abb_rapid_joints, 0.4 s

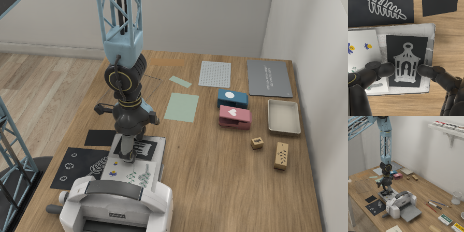R joints 5 58 0 125 -1 -2 -89, 523 -40 818, -1 0 -100, 9 100 0, 41, tips 0 -33 158, 30 115 165, 0 32 160, -30 112 167. Torso joints 690. Camera 735 -637 1557, -12 70 -70, 99 15 -1
MoveAbsJ [5.1,58.0,0.1,124.7,-0.5,-2.1,-89.3], vmax, fine, tool0;
g_MoveTo 40.9;
Set_thumb [0.0,-32.6,157.8];
Set_index [30.3,114.7,164.6];
Set_middle [0.0,31.6,159.8];
Set_ring [-30.3,112.2,167.3];
Set_torso [689.6];

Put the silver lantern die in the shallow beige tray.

MoveAbsJ [5.1,57.7,0.1,124.9,-0.6,-2.0,-89.3], vmax, fine, tool0;
g_MoveTo 25.7;
Set_thumb [0.0,-29.7,157.0];
Set_index [30.3,102.9,172.3];
Set_middle [0.0,26.4,158.1];
Set_ring [-30.3,112.8,166.7];
